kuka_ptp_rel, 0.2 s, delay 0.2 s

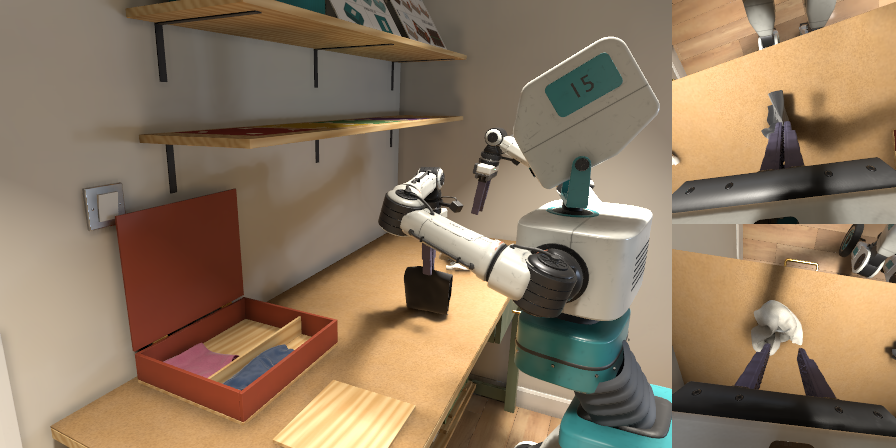R joints 111 65 -82 67 89 -108 -7, 498 -519 221, 18 2 -98, -16 99 0, 50. L joints 106 2 -90 78 107 -92 78, 436 -61 137, -1 -4 -100, -2 100 -4, 3. Torso joints 254. Base. Camera -179 1092 596, 62 -75 -25, -77 -63 -1

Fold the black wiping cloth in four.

L: PTP_REL {A1 0.37, A2 1.50, A3 0.50, A4 0.46, A5 0.13, A6 -1.83, A7 -3.81}
L: GRIP(3.9)
